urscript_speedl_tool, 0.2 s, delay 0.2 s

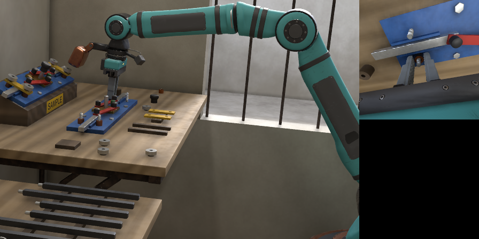R -194 415 1920, -9 100 2, -16 0 -99, 20. Camera 447, 2 24 97, 100 -7 0

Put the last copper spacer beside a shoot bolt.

speedl(in_tool([-0.005, -0.006, -0.103, 0.00, 0.00, 0.00]), a=5)
rq_move(181)
